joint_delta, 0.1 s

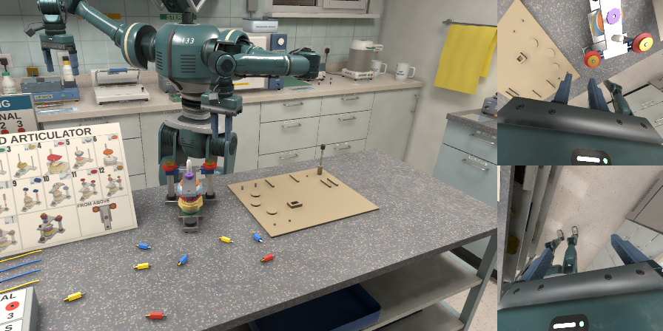R joints -23 123 37 114 -58 86 -140, 375 -300 342, 0 0 -100, 0 -100 0, 110. L joints 96 72 -90 110 -86 94 38, 410 349 224, -1 -1 -100, 0 -100 1, 31. Torso joints 502. Base. Camera 1300 813 600, -83 -35 -43, -40 92 3

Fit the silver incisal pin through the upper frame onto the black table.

R500500500500499500500500 L493623509575499509448500 B500500500
